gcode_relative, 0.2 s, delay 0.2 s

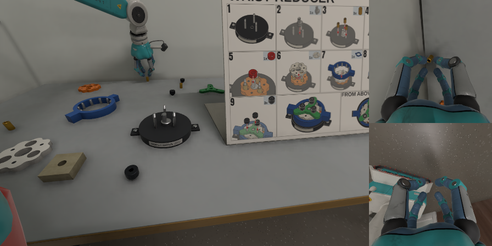R -155 -411 451, -2 0 -100, -89 45 1, 30, tips 0 -22 123, 21 0 123, 0 22 123, -21 0 123. L 566 540 865, 25 22 -94, -5 -97 -24, 22, tips 0 18 123, 18 0 123, 0 -18 123, -18 0 123. Base. Head 34 34. Camera 149 50 1017, 68 47 -57, 56 -83 0

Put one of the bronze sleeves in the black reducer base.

T1 G91 G1 X0.0 Y0.0 Z0.0 A0.0 B0.0 C0.0 S30.1
T2 G91 G1 X0.0 Y0.0 Z0.0 A0.0 B0.0 C0.0 S22.5
